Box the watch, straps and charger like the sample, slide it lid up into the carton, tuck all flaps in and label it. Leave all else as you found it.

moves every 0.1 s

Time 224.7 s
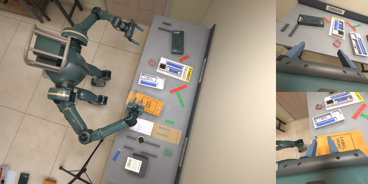C580 R501779287521570569596499472036e419754226 L507777411580556479474500403110e417785468

R493503479503482499500
R494503482503485500500
R495502487502488500500
R497502493
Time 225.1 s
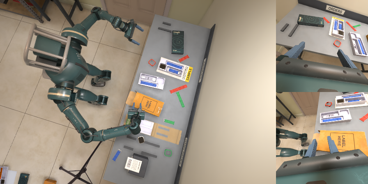C580 R498779279505566575600500493036e422756228 L507777411580556479474500403110e417785468

R499501498500498500500
hold
hold
hold
B502496494
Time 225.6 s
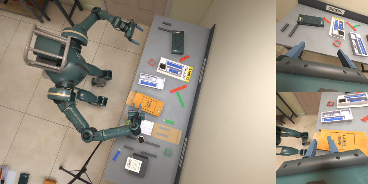C580 R498780279504566575600500495036e422756228 L507777410580556479474500403110e417785468

B506491482
B510484469
B513478458
B516472448
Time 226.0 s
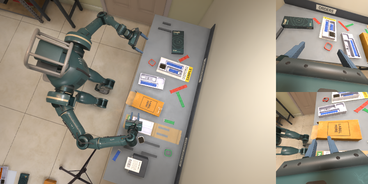C580 R494780258511567574599500485036e416756218 L516777389578556471465500406110e429785457

B518468440
B519464433
B519463431
B520463431
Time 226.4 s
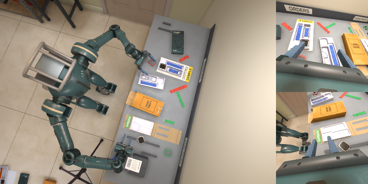C580 R480780219525567570594500466036e396756195 L527777342570556456447500415110e455785428

B520464433
B518467438
B516471444
B513476453
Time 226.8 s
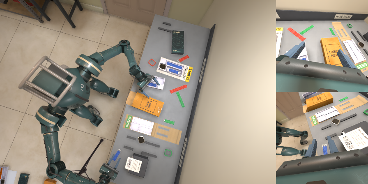C580 R463780189536566565587500452036e373756177 L530777304563556446434500424110e474785395

B510482465
B507488478
B503495490
hold
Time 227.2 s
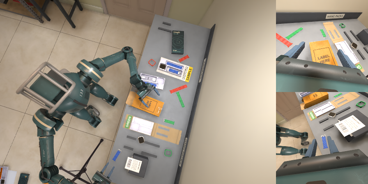C580 R454780176541566563584500445036e363756171 L528777285558556441429500430110e480785380

hold
hold
hold
hold
hold
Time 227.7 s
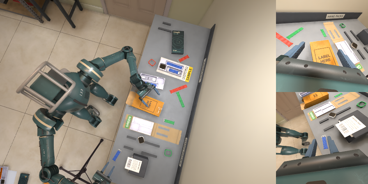C580 R454780177541566563584500445036e363756172 L529777286558556441429500430110e479785381

R501514500
R502529500
R503541500500500499500
R503543500
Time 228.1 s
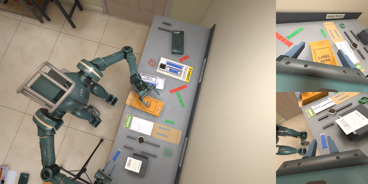C580 R455790177541566563584499446036e363760171 L529777286558556441429500430110e479785381

R502539501499500499500
R502530501
R501516500
hold
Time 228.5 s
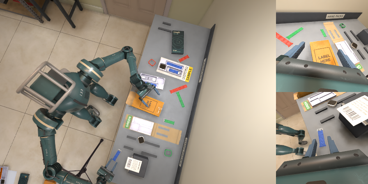C580 R455803178541566562584498446036e363766172 L529777286558556441429500430110e479785381

hold
hold
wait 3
R503506508501500500500
R507513516
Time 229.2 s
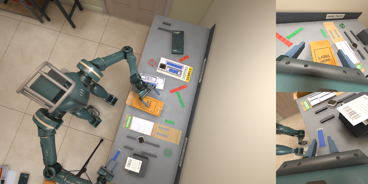C580 R456803179542566562584498446036e363766172 L528777286558556441429500430110e479785381

R509517520501499501500
R508516518
R504515511501500500500
R502513505
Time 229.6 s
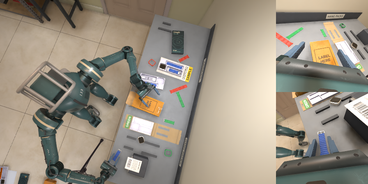C580 R459810186541566564585500447036e365770173 L529777286558556441429500430110e479785381

R500508501
hold
R500502500
R500502500500500501484
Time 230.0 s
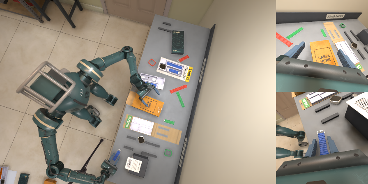C580 R459812186541565564584500446036e365771173 L528777286558556441429500430110e479785381

hold
hold
hold
hold
R499502501500499500496
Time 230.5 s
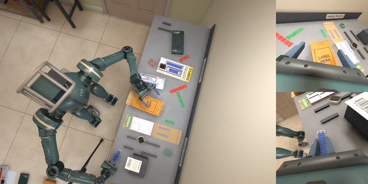C580 R459812186541565564584500446022e365771173 L529777286558556441429500430110e479785381

hold
hold
R499489501 L497500488501495501460
R499475501500500501500e497486498 L493499474502490502460
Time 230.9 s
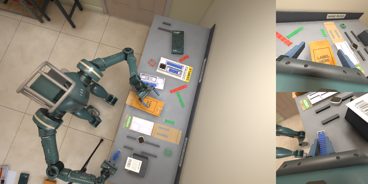C580 R459809186541565564585500447022e365770173 L528778283560557445432500426105e481786378

R498463498500502500500e494479496 L489499463502486503460
R496462496500505500500e489481496 L488501460503483503467
R493467493500511500500 L486504457503482503500e519499430
R490477491500516500500 L485506457502483503500e515486439
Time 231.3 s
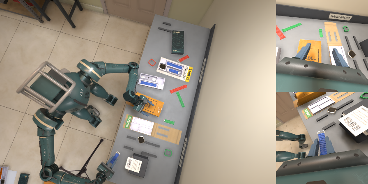C580 R457795184548566559578500437022e360763171 L523779266569562462452500412069e490789350

R488484489500518500500 L486509459502483504500e512478446
R487486488500519500500 L486511458502483504500e509473446
R488488488500519500500 L486513458502483504500e504472447
R487489488500518500500 L485514459501483504500e499472448
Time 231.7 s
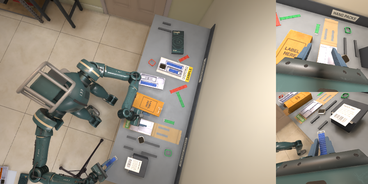C580 R452790180561565545560499420022e346759170 L518783250572567480473500404067e493779327

R487489488500518500500 L485515459500483504500e493473447
R487490488500519500500 L485516459500483504500e488474448
R487491488500519500500 L485518458500483505500e482475447
R486491487500519500500 L485520458500483505500e476477448
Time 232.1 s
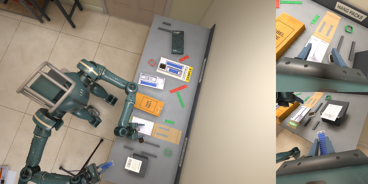C580 R446785174572565525533499406022e334757172 L511791231569572501501500400067e488767304

R486492488500518500500 L485522459500484505500e470478449
R486491488500519500500 L486523460499484504500e463481449
R486492488500519500500 L488520467499487503500e463489458
R486492487500519500500 L491516475499491503500
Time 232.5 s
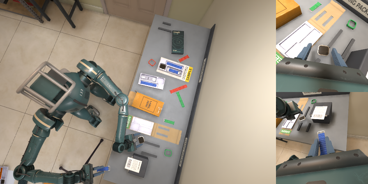C580 R440781169576565504506498400022e325755175 L505799216564575516523501403067e473760283

R485493487500519500500 L495511486499495502500
R485493487500519501500
R485494488500519500500
R485495488500519500500
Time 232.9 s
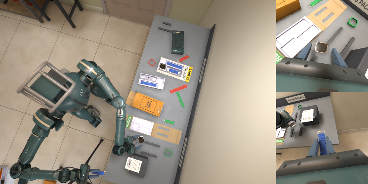C580 R435779164575564485482498402022e319755177 L504801213562576517526500403067e468760279

R484496488500519500500
R485496488501518500500
R487498490501515500500
R490499492500512500500
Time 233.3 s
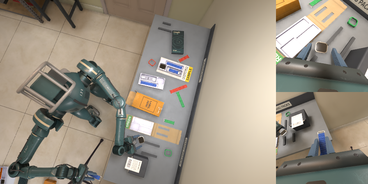C580 R428777159569564466456499410022e316755178 L504801213562576517526500403067e468760279

R494499496500507500500
hold
R500500500
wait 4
R500501501
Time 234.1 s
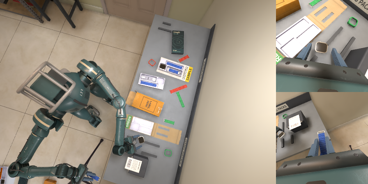C580 R427777159567564463452499412022e316755178 L504801213562576517526500403067e468760279

hold
hold
hold
L505507501
L510514503
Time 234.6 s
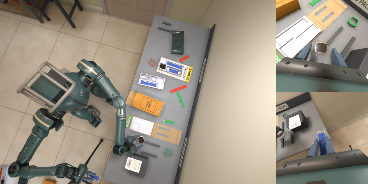C580 R427777159567564463452499412022e316755178 L506803214562576517526500403067e468761279

L511518503499499501500
L509516502
L505514501
L502511501
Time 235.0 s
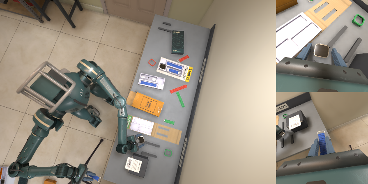C580 R427777159567564463452499412022e316755178 L509809214562577517527500404067e469764280

L500506500
hold
hold
L499500500500500500479
hold
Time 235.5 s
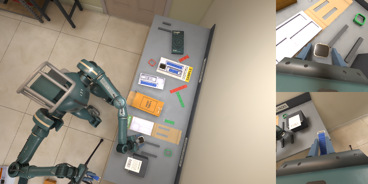C580 R427777159567564463452499412022e316755178 L509810215562577517527500404067e469765280

L500500500
hold
hold
hold
L500500500500500500494
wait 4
